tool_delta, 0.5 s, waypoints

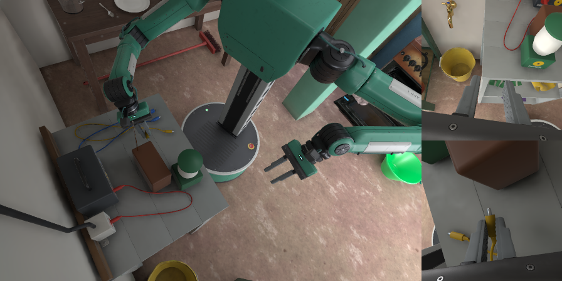R -96 862 437, 40 87 -29, -89 29 -36, 12. L 317 685 239, -63 71 -30, -43 0 90, 31. Base. Camera 923, 16 88 44, 98 -18 0

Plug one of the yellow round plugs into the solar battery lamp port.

R525539480496526564488 L500500500 B500500500
